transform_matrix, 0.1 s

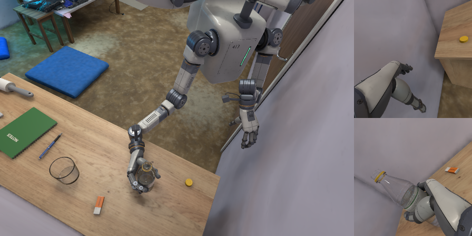R 454 -487 89, 87 49 0, 49 -87 0, 47, tips 15 13 125, 21 79 126, 4 71 125, -12 73 122, -27 88 109. L 377 -69 117, 0 0 -100, -100 0 0, 96, tips 15 12 123, 21 -106 124, 4 -106 125, -13 -107 122, -28 -104 102. Camera 649 -569 792, -50 32 -80, 34 93 15
right matrix: 0.003 0.488 0.873 0.454 -0.004 -0.873 0.488 -0.487 1.000 -0.005 0.000 0.089; gripper: 0.047; thumb: 0.015 0.013 0.125; index: 0.021 0.079 0.126; middle: 0.004 0.071 0.125; ring: -0.012 0.073 0.122; little: -0.027 0.088 0.109
left matrix: 0.001 -1.000 0.000 0.377 -1.000 -0.001 0.001 -0.069 -0.001 0.000 -1.000 0.117; gripper: 0.096; thumb: 0.015 0.012 0.123; index: 0.021 -0.106 0.124; middle: 0.004 -0.106 0.125; ring: -0.013 -0.107 0.122; little: -0.028 -0.104 0.102

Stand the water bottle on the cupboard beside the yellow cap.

right gripper: 0.043; thumb: 0.015 0.012 0.125; index: 0.021 0.073 0.126; middle: 0.004 0.066 0.125; little: -0.027 0.087 0.109
left matrix: 0.001 -1.000 0.000 0.377 -1.000 -0.001 0.001 -0.069 -0.001 0.000 -1.000 0.116
